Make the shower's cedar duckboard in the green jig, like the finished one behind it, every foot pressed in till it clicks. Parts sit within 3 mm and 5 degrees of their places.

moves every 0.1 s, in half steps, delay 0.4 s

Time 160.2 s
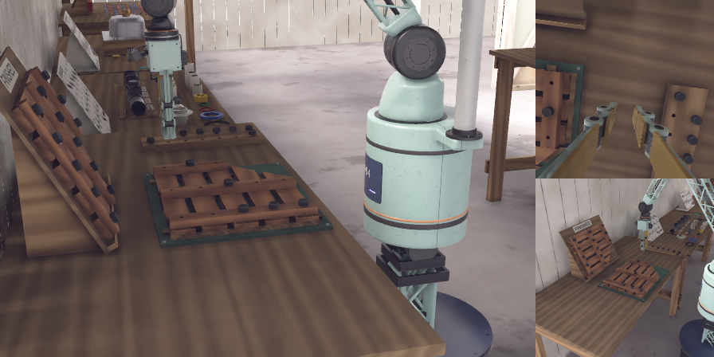C519 R427630732501600498476502597034e496451735

R465512553
R476516534
R485520520
R495520509
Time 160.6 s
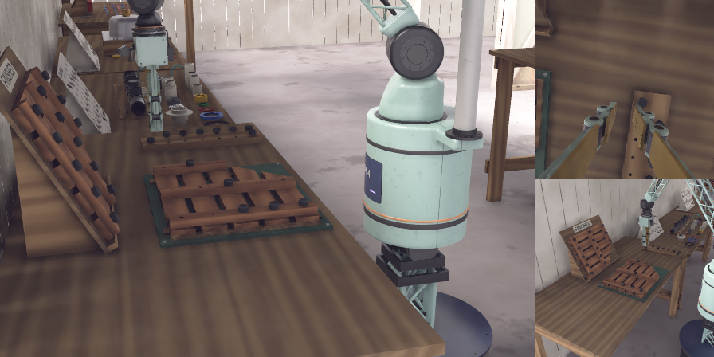C519 R416630749501600498476502597034e491455744

R498514502
R500506500
hold
hold
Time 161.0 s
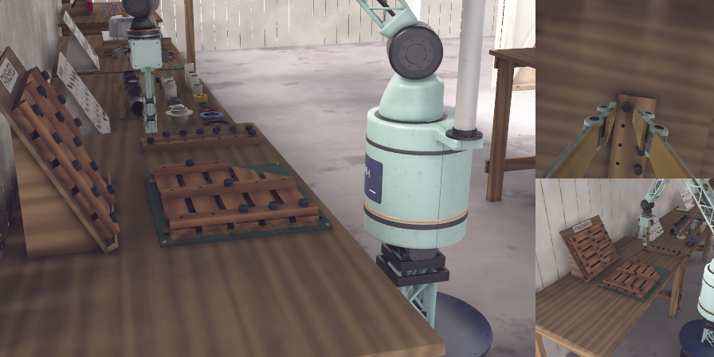C519 R413634754501600499476501597034e487458747

hold
R498512498
R498526498
R498530500
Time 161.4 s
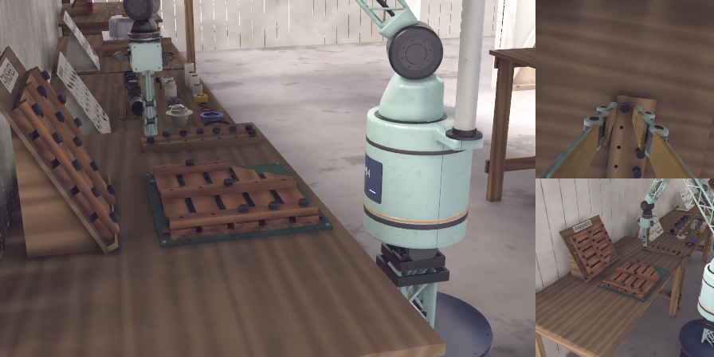C519 R413635754500600500476500597034e487459747

R500522500
R500512500
R500508500
hold
R500502500500500500465
